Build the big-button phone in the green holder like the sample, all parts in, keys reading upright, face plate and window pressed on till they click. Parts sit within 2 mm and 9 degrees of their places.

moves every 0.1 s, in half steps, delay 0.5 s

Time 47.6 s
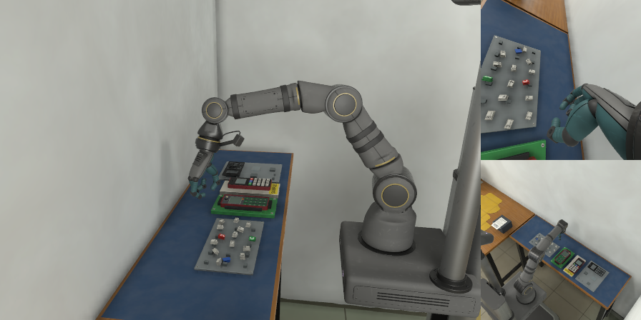C520 R480611492525596515424529442010t515523591i515555592m506536562e565552502

R508534499491532513500
R502516500
R500504500500504502500
hold
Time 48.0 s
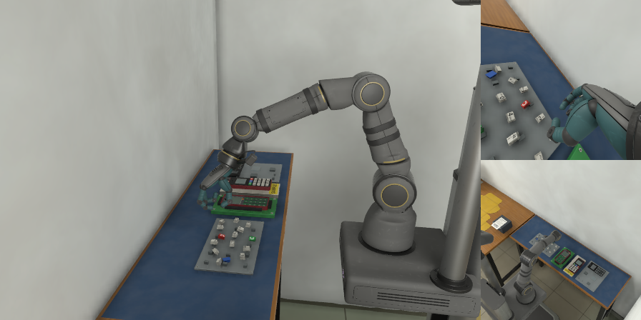C520 R486620485512598482402509486010t515523591i515555592m506536562e579545499

hold
R500500502
hold
hold
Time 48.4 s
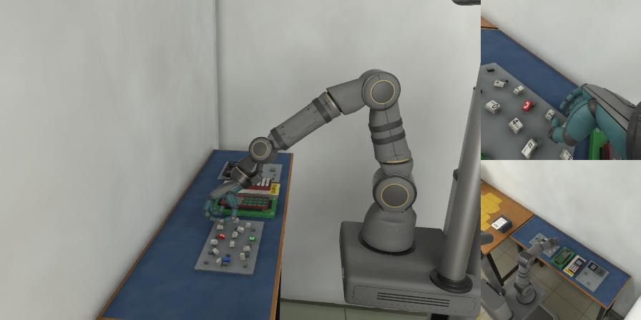C520 R487627484497596472401500511010t515523591i515555592m506536562e583544497

hold
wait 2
R499502494500498500500
R499506488
R498508482500496500500
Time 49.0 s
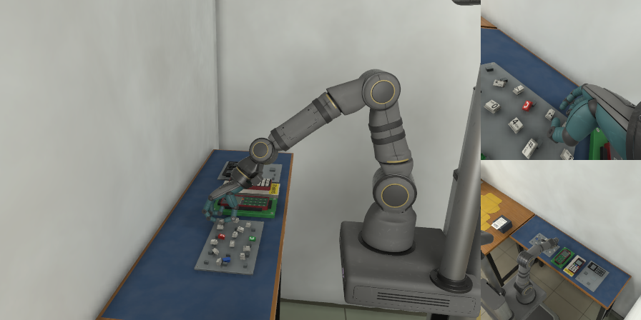C520 R487627484497596473401500511010t515523591i515555592m506536562e583544497

R500508484
R499506490
hold
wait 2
Rt500503500i500497500
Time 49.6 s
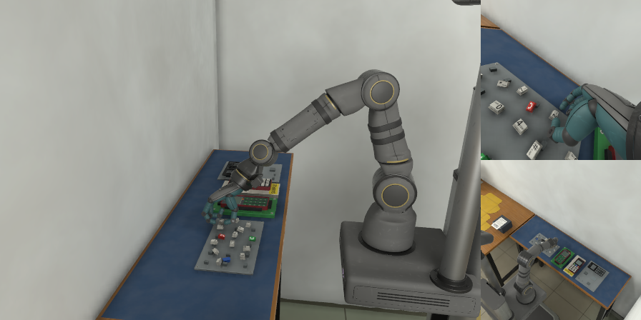C520 R487628482497596473400500509010t515523591i515555592m506536562e582544497

Rt500506499i500495500
Ri500495500
Ri501495500
Rt500501500i501495500
Rt500498500i500498499
Rt500499499m500500498
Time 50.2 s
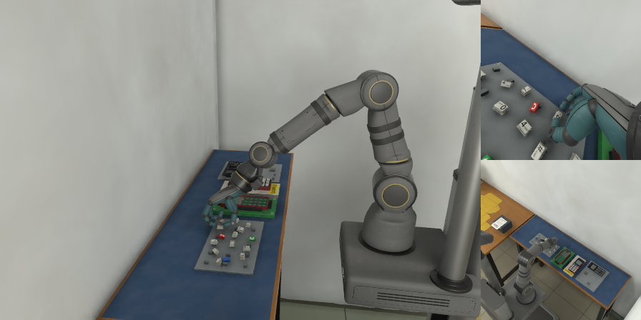C520 R487629481497596473400500509010t515523591i515555592m506536562e581544497

Rt500502498i500497498
Rm500500497
hold
Rm500500498
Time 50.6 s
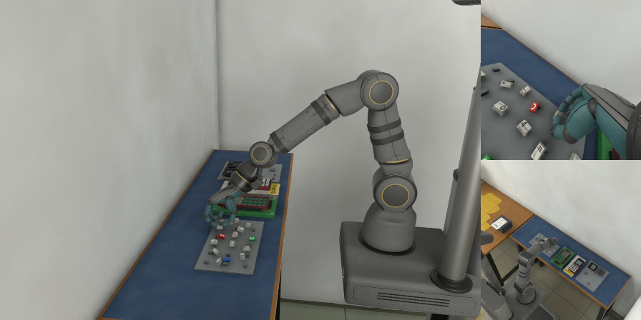C520 R487629481497596473400500509003t515528591i515550592m506536562e582544497

hold
R500498502
R500490502
R500480502500502498500
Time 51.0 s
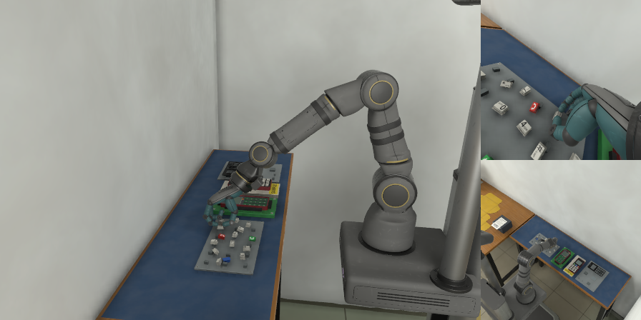C520 R487629481497596473400500509004t514526590i515549591m506537560e582544497

R503472508497514488500
R508470519496528478500
R516472538491548465500
R525474553488564459500
R533480568482582458500
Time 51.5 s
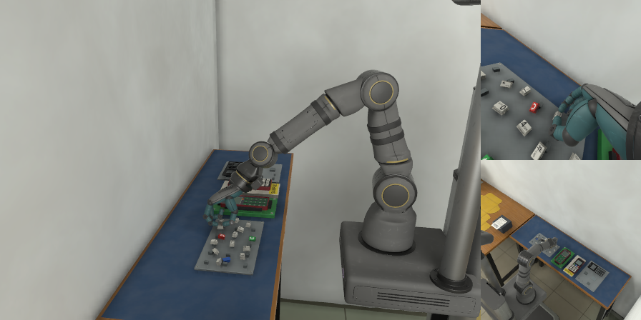C520 R487629481497596473400500509004t514526590i515549592m506537558e582544497

R541486576478594462500
R548492583480604474500
R554496586489608485500
R556500582506612499500
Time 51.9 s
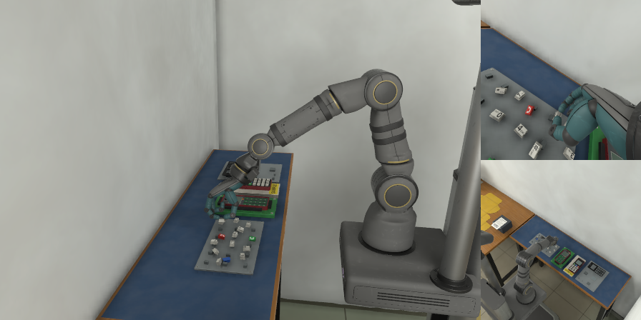C520 R489624484504595470403510522004t514526590i515549592m506537558e584543496

R555502578522612504500
R550504567534606505500
R540504558540594504500
R530510543538574502500
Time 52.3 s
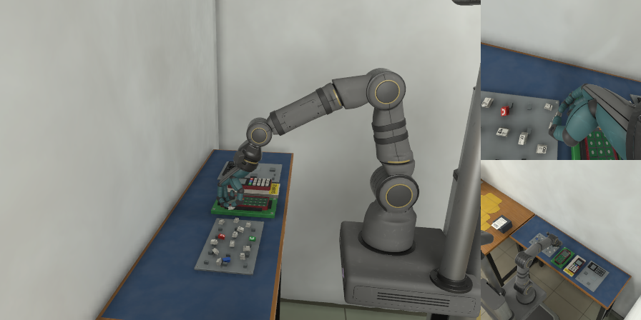C520 R495621495506590456430535562004t514526590i515549592m506537558e586543496

R519516530530554499500
R510516517518532498500
R503510506
hold
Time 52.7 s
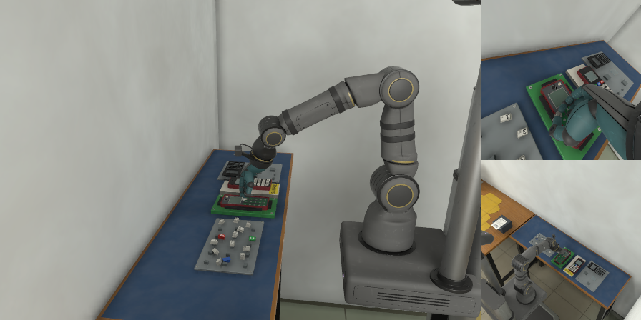C520 R503621508480592468481529594004t514526590i515549592m506537558e593542495

hold
hold
hold
Rt501503499
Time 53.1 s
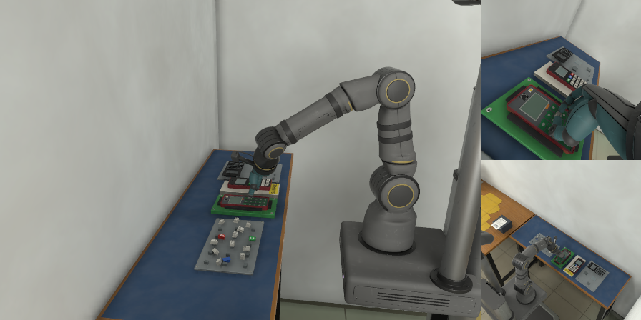C520 R507623515472596493515512598004t514526590i515549592m506537558e589542495

R500502500
hold
hold
hold
hold
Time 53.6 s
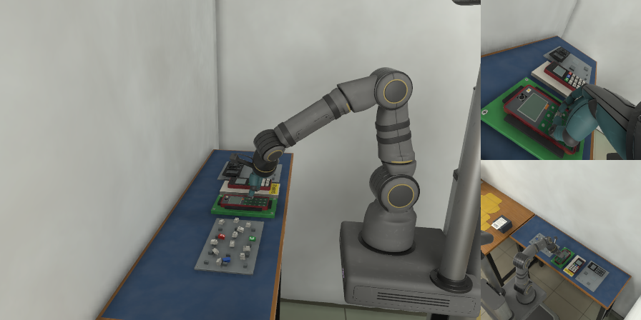C520 R507624516473596496519510598004t514526590i515549592m506537558e588542495

R500500502500502500500
hold
hold
hold
R500506500500496500500
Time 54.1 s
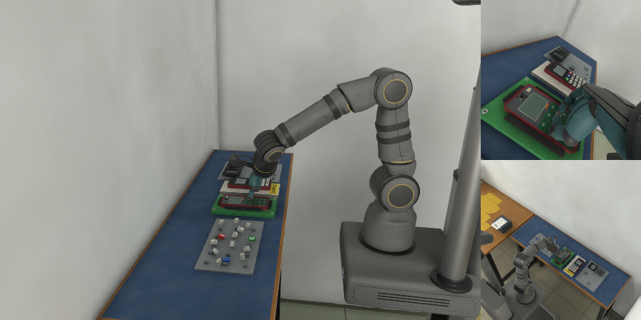C520 R507624515473596496519510598004t515526590i515549592m506537558e588542495

R500512500500492498500
R502516500
R500512502
R497508506498498500500
R495504508
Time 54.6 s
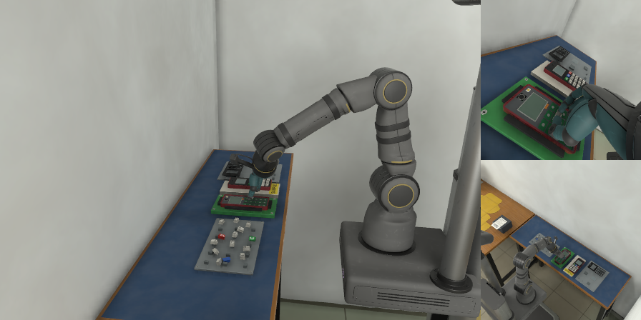C520 R507624515473596496520510598004t515526590i515549592m506537558e588543494

hold
hold
hold
Rt500502500i500499500
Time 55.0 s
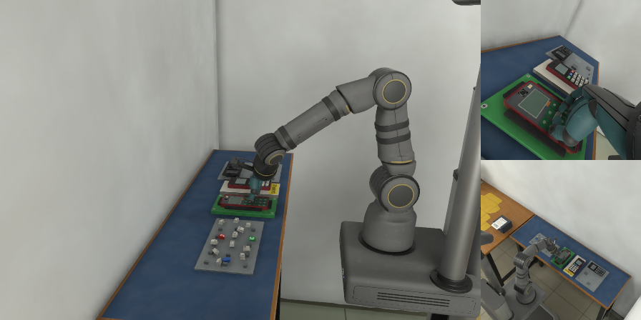C520 R508626515474596495516509598004t515526590i515549592m506537558e588543495

Rt500501500i500501500
Rt500499500
Rt500498500i500502500
Rt500497500i500503500
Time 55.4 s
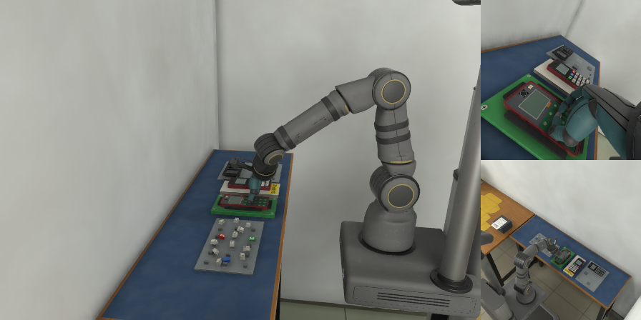C520 R507627516474596494516510598004t515526590i515548591m506537558e587543495

Rt500497500i499503500
Rt500499500i499504500m500500502
Rt500501500m500500503
Rm500500504
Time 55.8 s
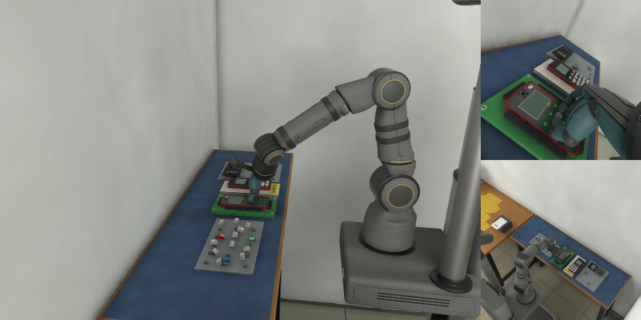C520 R507627516474596494516510598005t515525591i515549591m506537558e587543495

Ri500501500
hold
hold
R495486493498494502500t500499500i500502500
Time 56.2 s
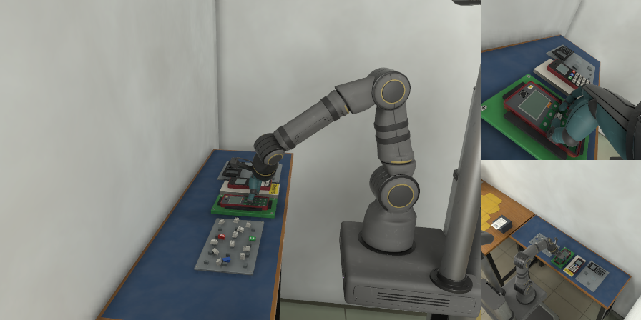C520 R507627516474596494516510598009t515522591i515553591m506536559e587543495

R490474481496484502500
R480470460490462501500
R470476439486440501500
R458484415482418498500
R448488398484402498500
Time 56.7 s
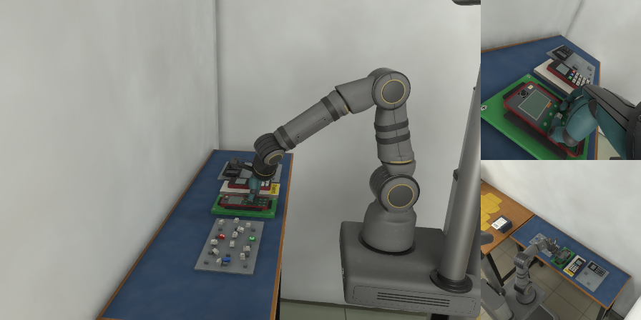C520 R507627516473596494516510598009t515524591i515554591m506536562e587543495

R443492388490394499500
R439496381496390504500
R442502380505392509500
R444508380511396515500
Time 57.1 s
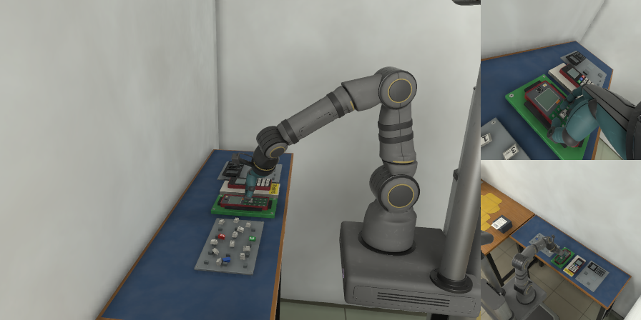C520 R504623510475596486498514599011t515523591i515556591m506536562e591542494

R449516388512404523500
R455522403512416525500
R467528428508434525500
R479528452504454519500
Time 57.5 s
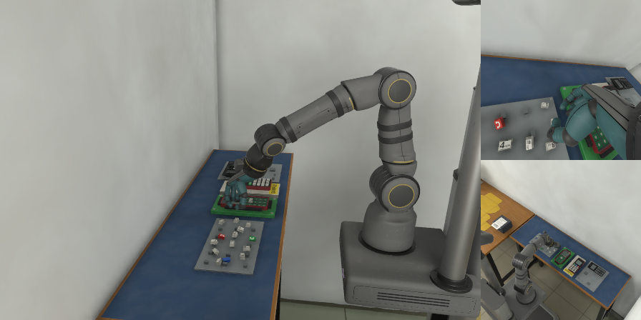C520 R495621489492594468439521576011t515523591i515556591m506536562e590542494

R488522477501474512500
R495512489
hold
hold
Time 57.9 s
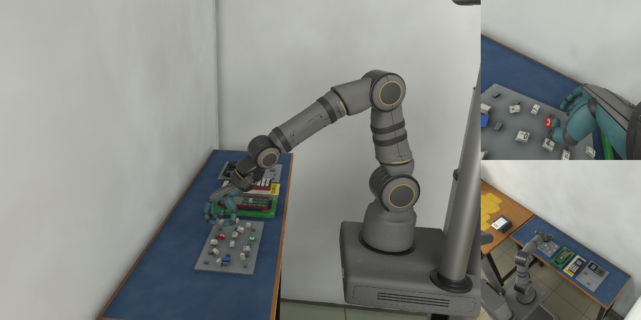C520 R487624471497596473406507534011t515523591i515556591m506536562e583543493

hold
hold
hold
hold
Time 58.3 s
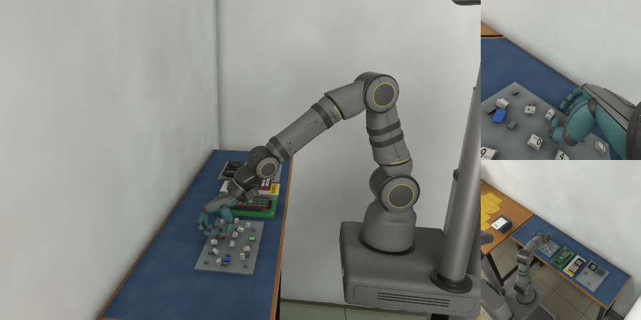C520 R485627466495596473402500519011t515523591i515556591m506536562e580545493

R499502494
R497506488
R496510483
R497508486500498500500
R499506492
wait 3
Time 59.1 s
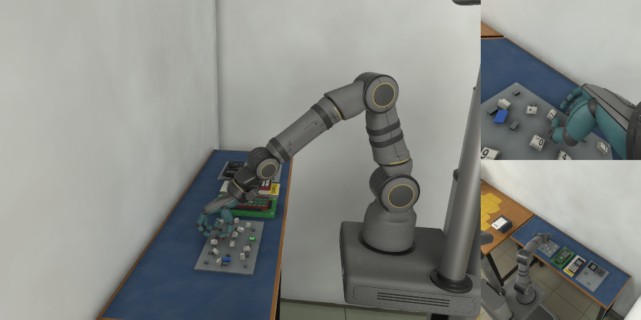C520 R485628465495596473402500519011t515523591i515556591m506536562e579545493

Rt500503500i500497500
Rt500505500i500495500
hold
Ri501495500
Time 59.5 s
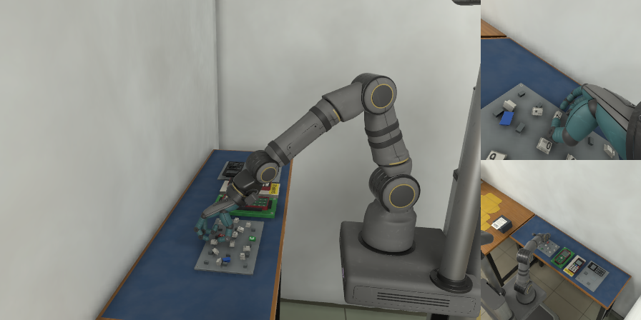C520 R484629463495596473402500518011t515523591i515556591m506536562e578545492

Ri501495500m499500500
Rt500501500i500497500
Rt500499499i500499499
Rm500500498
Rt500502499i500497499m500500497
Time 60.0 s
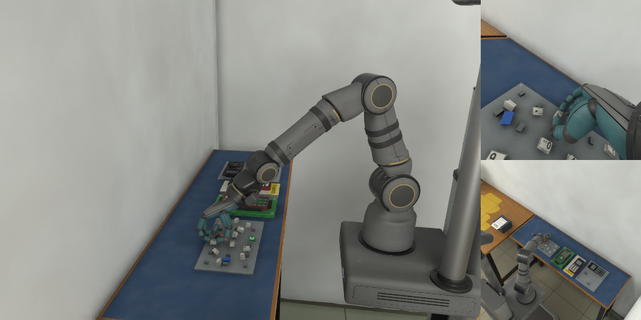C520 R484629463495596473402500518004t515527591i515552592m506536562e578545492

hold
Rm500500498
Rm500500498
hold
hold
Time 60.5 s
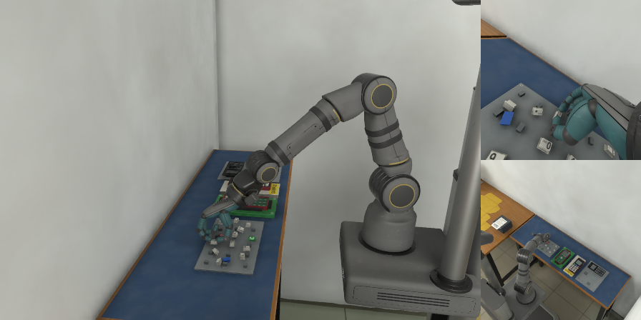C520 R484629463495596473402500518004t515526590i515550591m505536562e578545492

R498490500
R502480504500504498500
R510468517500518498500
R524464537500538498500
R542464564498566496500
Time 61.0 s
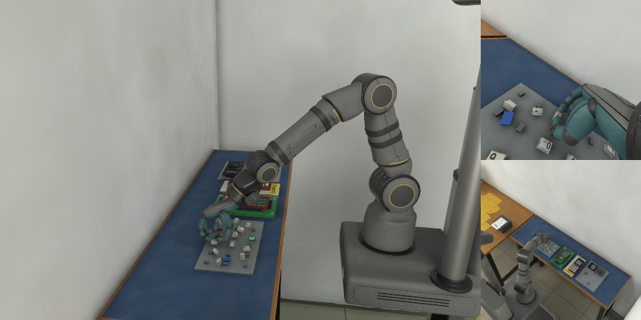C520 R484629463495596473402500518004t514526591i515549592m505537558e578545492

R557468590498588496500t501503499i501497499
R569476611498606496500
R576484624498616496500
R580494629496620496500
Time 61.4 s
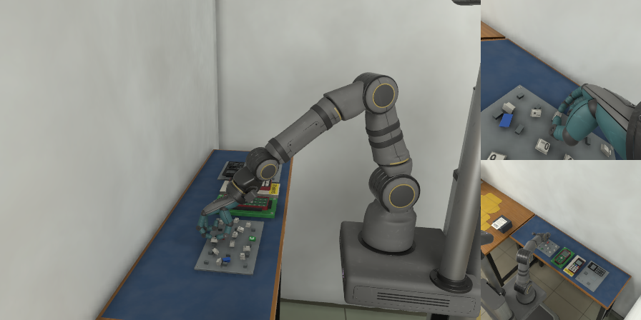C520 R485627464495596473402501520004t514527591i515549592m505536558e580545492

R580500627496620496500
R575506618496614496500
R568508605496602496500
R552516584496582498500
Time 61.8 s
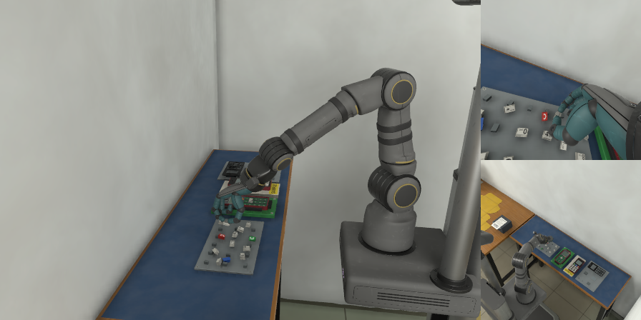C520 R493621477486596476420503560003t515527591i516549592m505536558e590542492

R536520558498558498500
R519518532500534498500
R509510515
hold
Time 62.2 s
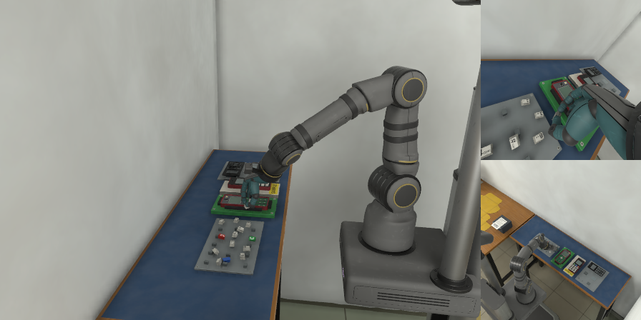C520 R506621498475596487476507597003t515527591i516549592m505536558e596542494

hold
hold
hold
hold
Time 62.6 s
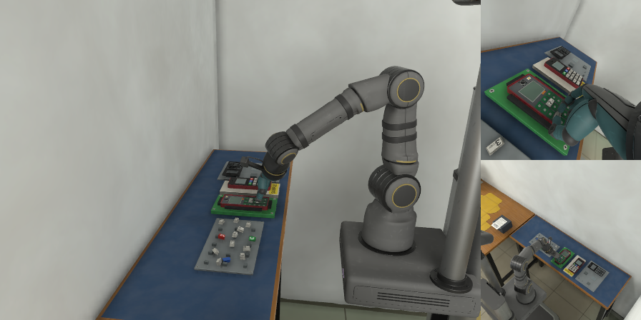C520 R513624509472596496515509599003t515527591i516549592m505536558e594542494

hold
R500506500500504504500
R502512500497508506500
R502516500
R502514502
R497508506500502502500
R495504508
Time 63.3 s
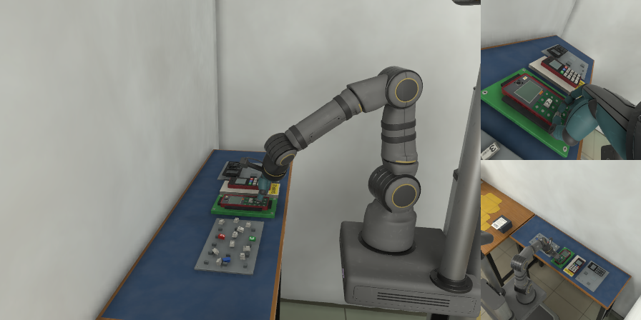C520 R513624510472596497517508598003t515527591i516549592m505536558e593542494

hold
hold
hold
Rt500502499i500498499
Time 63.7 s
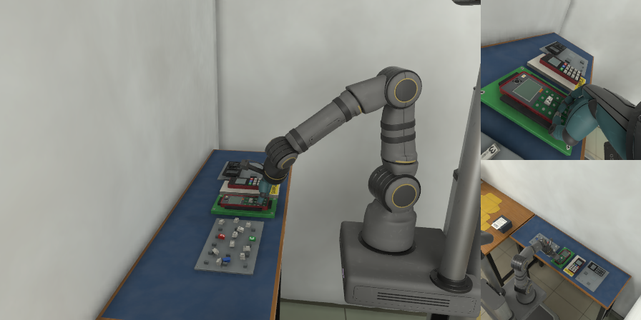C520 R513626510470595497520510597003t515527591i516549592m505536558e593542494

Rt500501500i500499500
Rt500499500i500501500
Rt500499500i500502500
Rt500498500i500503500
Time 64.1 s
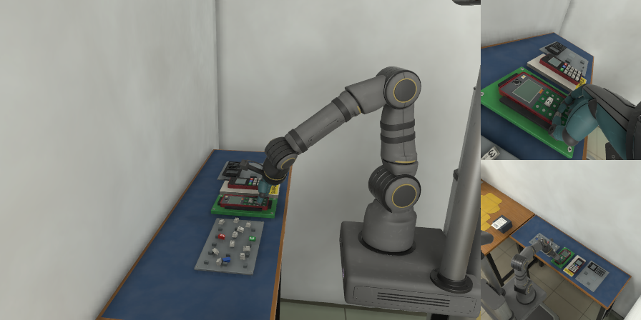C520 R513627510469595497520510597004t515526591i516548592m505536558e592542494

Rt500497500i500503500
Ri499505500m500500501
Rt500500499m500500503
Rm500500504
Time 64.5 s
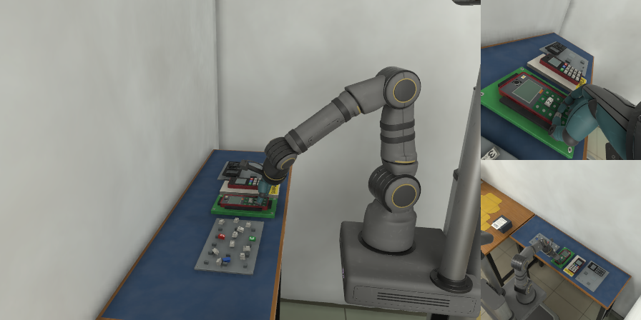C520 R513627510469595497520510597004t515525591i516548592m505536558e592542494

hold
Rm500500502
hold
hold
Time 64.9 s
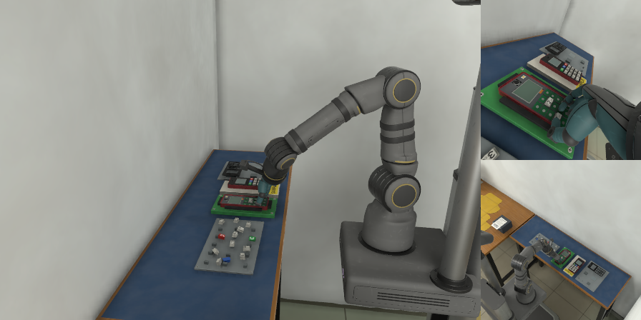C520 R513627511469595497521510597009t515523591i515553592m505536558e592542494

R497484490t500499500i500501499
R494472475502500498500
R488472442506500497500i500501500
R482486416509502495500
R478506397511502495500
R478520399511502495500
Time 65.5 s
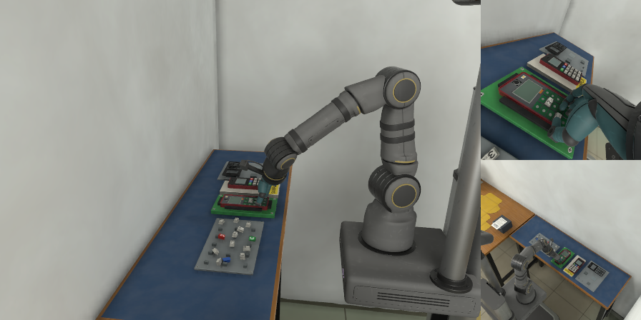C520 R513627511469595497520510597009t514524590i515555592m505536562e592542494

R482532422510502497500
R487536448
R494528475
R499516490500500500500
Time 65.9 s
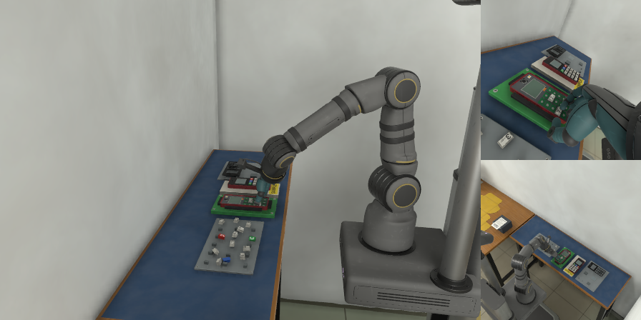C520 R511623503471596500521507598010t514523590i515556591m505536562e591542493

hold
hold
hold
hold
